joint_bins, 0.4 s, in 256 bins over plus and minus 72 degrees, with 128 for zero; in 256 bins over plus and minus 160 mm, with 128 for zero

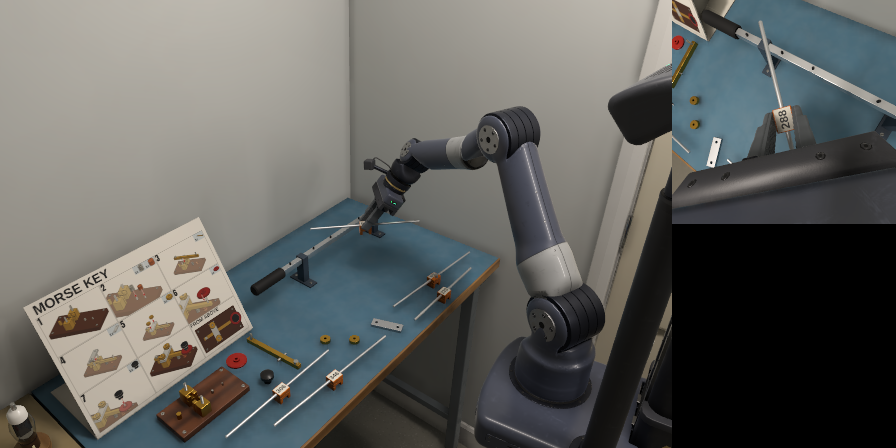R joints 31 41 74 38 57 -87, 600 -186 164, 45 34 -82, 60 -80 1, 23. Torso joints 517. Base. Camera -30 969 994, 45 -72 -54, -85 -52 -2

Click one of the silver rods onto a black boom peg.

128 134 116 118 113 168 0 128 128 128 128
